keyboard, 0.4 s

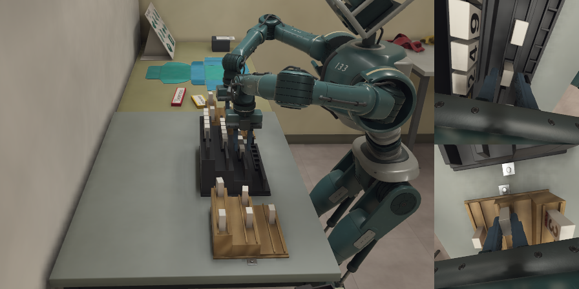R 64 677 1581, 0 100 0, -99 0 -14, 15. L 91 661 1306, -1 100 1, 100 0 5, 30. Base. Camera 758, 1 45 89, 100 -2 0

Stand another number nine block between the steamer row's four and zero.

R> d4 r38 s32 e1 x15 L> r50 s26
